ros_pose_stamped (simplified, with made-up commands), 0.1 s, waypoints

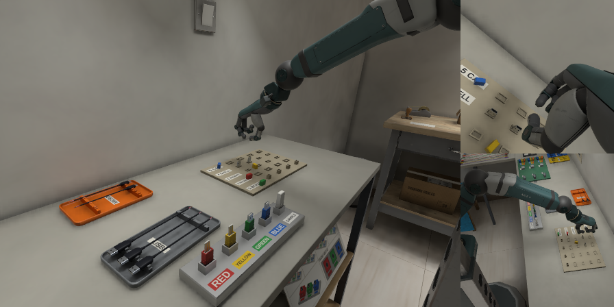R 21 -680 86, 0 0 -100, -8 -100 0, 6, tips 17 32 107, 18 62 108, 7 44 74. Base. Camera 658 -221 328, -72 -60 -35, -65 76 5
pose: {position: {x: 0.0209, y: -0.6798, z: 0.0857}, orientation: {x: 0.999, y: -0.042, z: 0.001, w: 0.000}}
gripper: {position: 0.0062}
thumb: {thumb_x: 0.0171, thumb_y: 0.0318, thumb_z: 0.1069}
index: {index_x: 0.0177, index_y: 0.0625, index_z: 0.1080}
middle: {middle_x: 0.0066, middle_y: 0.0435, middle_z: 0.0737}
base: {forward: 0.0000, left: 0.0000, turn_left: 0.000}

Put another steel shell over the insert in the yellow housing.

pose: {position: {x: 0.0051, y: -0.6790, z: 0.0341}, orientation: {x: 0.999, y: -0.042, z: 0.000, w: 0.002}}
gripper: {position: 0.0057}
thumb: {thumb_x: 0.0171, thumb_y: 0.0319, thumb_z: 0.1069}
index: {index_x: 0.0174, index_y: 0.0624, index_z: 0.1080}
middle: {middle_x: 0.0065, middle_y: 0.0437, middle_z: 0.0730}
base: {forward: -0.0004, left: 0.0000, turn_left: 0.000}
